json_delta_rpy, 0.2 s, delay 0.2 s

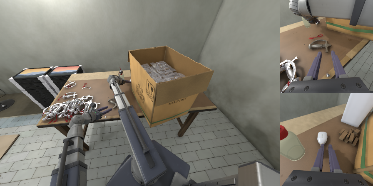R 598 -663 38, -5 -83 -56, -100 6 1, 14. L 477 -289 57, 12 -87 -48, -99 -14 0, 32. Camera 10 -68 640, 44 -59 -68, -80 -60 0

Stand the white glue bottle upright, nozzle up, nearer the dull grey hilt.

{"right": {"position": {"x": 2.1, "y": -1.6, "z": 1.8}, "rotation": {"roll": -0.2, "pitch": -0.3, "yaw": 2.6}, "grip": 0.84}}
